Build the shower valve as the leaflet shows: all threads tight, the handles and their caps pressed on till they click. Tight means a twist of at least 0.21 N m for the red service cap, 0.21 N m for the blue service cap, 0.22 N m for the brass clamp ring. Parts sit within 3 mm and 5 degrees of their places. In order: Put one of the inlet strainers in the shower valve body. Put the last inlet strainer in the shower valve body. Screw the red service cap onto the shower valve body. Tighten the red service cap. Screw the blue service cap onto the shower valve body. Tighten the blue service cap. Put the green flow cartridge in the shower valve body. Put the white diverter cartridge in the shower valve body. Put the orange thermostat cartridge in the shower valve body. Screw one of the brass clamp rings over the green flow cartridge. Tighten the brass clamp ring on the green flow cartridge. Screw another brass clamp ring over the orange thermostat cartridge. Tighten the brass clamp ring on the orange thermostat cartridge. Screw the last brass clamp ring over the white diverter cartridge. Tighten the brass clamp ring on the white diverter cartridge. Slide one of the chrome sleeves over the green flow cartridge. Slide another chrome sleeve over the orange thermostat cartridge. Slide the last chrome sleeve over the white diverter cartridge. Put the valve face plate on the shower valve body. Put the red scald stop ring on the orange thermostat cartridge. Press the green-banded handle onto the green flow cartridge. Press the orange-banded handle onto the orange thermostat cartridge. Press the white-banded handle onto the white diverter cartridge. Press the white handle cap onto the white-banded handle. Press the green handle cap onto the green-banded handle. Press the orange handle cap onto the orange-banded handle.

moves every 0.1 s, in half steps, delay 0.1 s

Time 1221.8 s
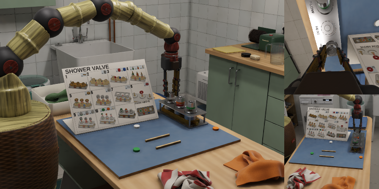C519 R535659723500600500410500456038e456549665

R496498498
R496492498
hold
hold
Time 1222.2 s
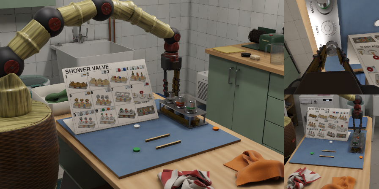C519 R535659723500600500410500456038e456548665

R497494495
hold
R497494495500500500500
hold
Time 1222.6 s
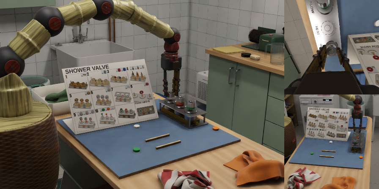C519 R535659723500600500410500456038e455547665

R497494495500500500510
hold
hold
hold
R498494497
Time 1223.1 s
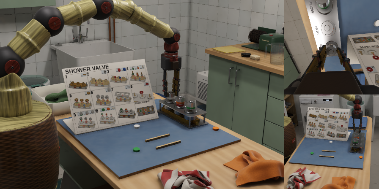C519 R535659723500600500410500456044e455547664

hold
R499490498
R499468498
R492446491501500502495
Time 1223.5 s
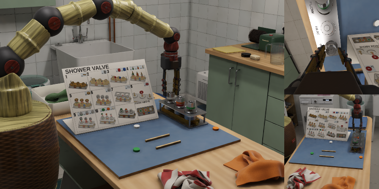C519 R535658723500600500410500456048e455547665

R476430473501502502500
R457436447
R440452430500504500500
R429472418
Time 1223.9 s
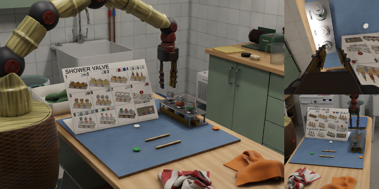C519 R529645716500600501410501457043e450535660

R425486416498504501500
R427494414498504501500
R427504414498504501500
R427512414499504503500
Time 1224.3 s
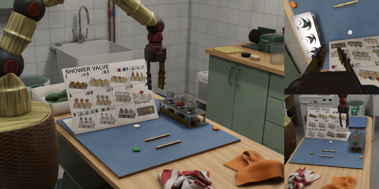C519 R514643698501600501408501460043e439519649

R429526418499504503500
R436544425
R446568435498504501500
R459584451498504501500
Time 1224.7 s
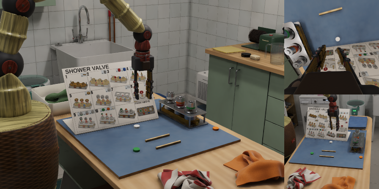C519 R500651682501600501408501462043e431512641

R472592466498504501500
R484584480
R493566490500502500500
R497542495
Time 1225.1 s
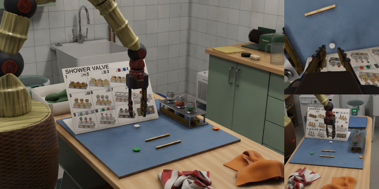C519 R495669676500600500407500464043e436518641

R498516497
hold
R498496497
hold
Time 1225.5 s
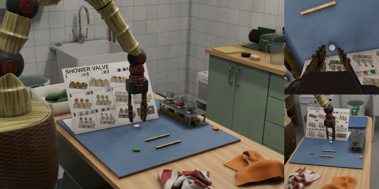C519 R494673676500600500406500465043e438521643

R498502497
R498514497
R497524495
R497528495
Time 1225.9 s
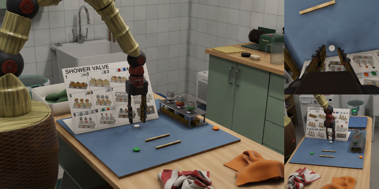C519 R494676676500600500406500465043e438522643

R498524497
R498516497
R499508498
hold
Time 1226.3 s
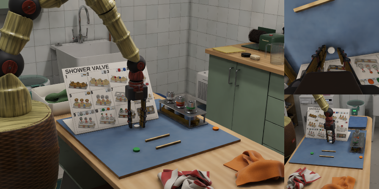C519 R494681676500600500406500465043e441525644

hold
R501496497500500500473
hold
hold
hold
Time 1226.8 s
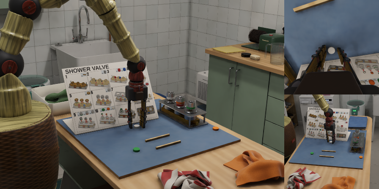C519 R494681676500600500406500465041e441526645

hold
hold
hold
hold
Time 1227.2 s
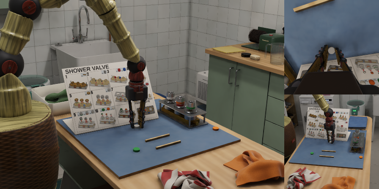C519 R494681676500600500406500465027e441526645

hold
hold
R498478497
R499454498
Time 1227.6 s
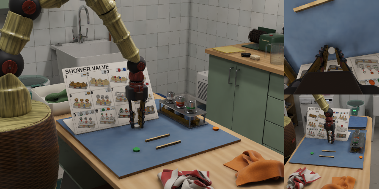C519 R494681676500600500406500465026e441526645

R501426502500502500500
R505410507
R517400518500504500500
R528402530
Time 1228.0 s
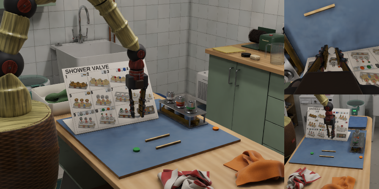C519 R495666677501600500406501466026e435518642

R542414544
R554432558499502503500
R562452569501504502500
R567468576500504500500
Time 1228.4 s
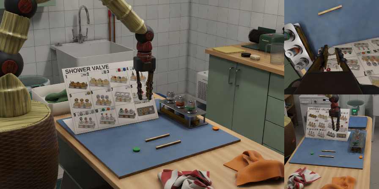C519 R505649688500600500405500468026e434514643

R568482577
R569490576502502499500
R569496576503504498500
R569498576
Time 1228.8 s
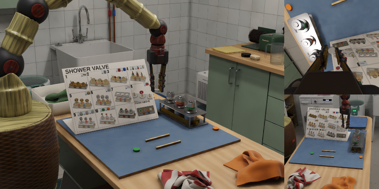C519 R519647705499600499405499470026e442523652

R565502574502502499500
R558508567502502499500
R542516547
R524518525502502496500
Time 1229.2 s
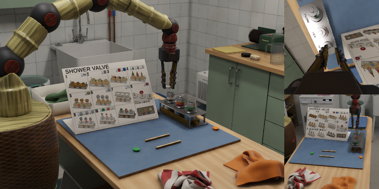C519 R533648720499600499404499471026e452538661

R508510509
hold
hold
hold
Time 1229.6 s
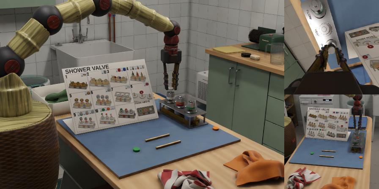C519 R535651723500600500404500472026e454543664

hold
R501502497
R501506497
R499506496
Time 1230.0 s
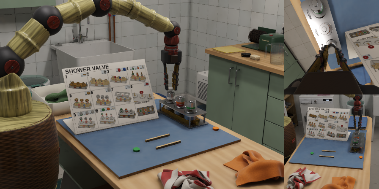C519 R535651723500600500404500472026e454544664

R499504496
R498504497
R498506497
R498506497
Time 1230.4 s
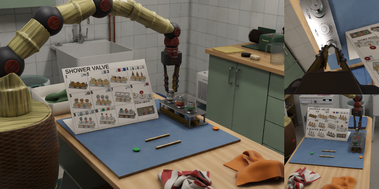C519 R535653723500600500404500472026e455545664

R498506497
R498496497
hold
hold
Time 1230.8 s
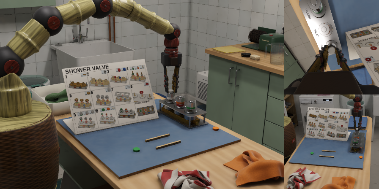C519 R535654723500600500404500472026e455545664

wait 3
R498498497
R498502497
R498506497
R498510497
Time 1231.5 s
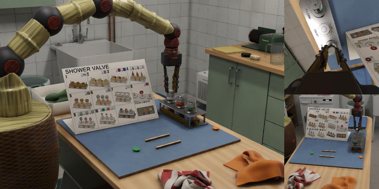C519 R535654723500600500404500472026e455545664

R498514497
hold
hold
R499508498
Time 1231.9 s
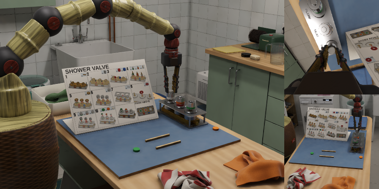C519 R535654723500600500404500472026e455546664

R497502499
R496498498
R496494498
hold
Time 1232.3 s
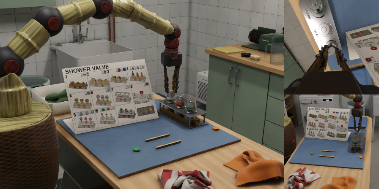C519 R535654723500600500404500472026e455546664

hold
R498494497500500500510
hold
hold
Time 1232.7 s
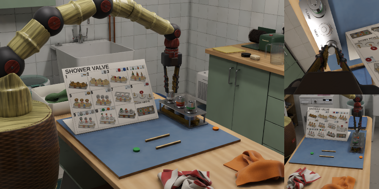C519 R535654723500600499404500472026e455546664

hold
R498494497
hold
R499486496
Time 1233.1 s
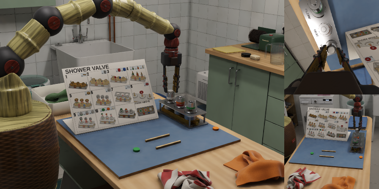C519 R535654723500600500404500472036e455545664

R496470491
R488460469502500499507
R474462438
R466472412
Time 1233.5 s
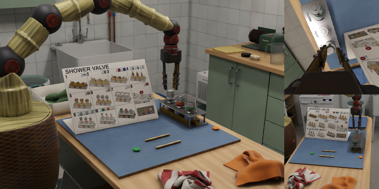C519 R534649719501600500404501472036e453541662

R462478402
R461488398
R461492398
R461494398
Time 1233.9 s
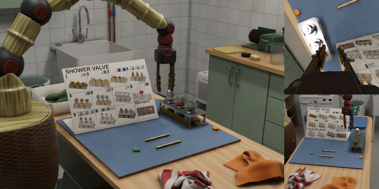C519 R526645699501600501404501472043e446526651

R460494399
R459496397
R460496396
R460496396
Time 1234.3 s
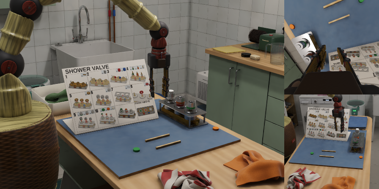C519 R518645678501600501404501472043e440516639

R460498396
R461500398
R461504398
R461506398
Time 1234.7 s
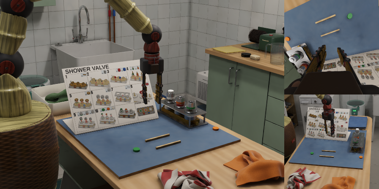C519 R510645656501600501404501472043e433509628

R461512398
R463520400
R462530402
R465544410
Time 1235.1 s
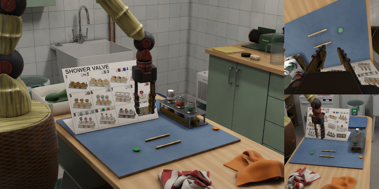C519 R502649635501600501404501472043e429505619

R469558419
R474570433
R483578454498502501500
R489576474
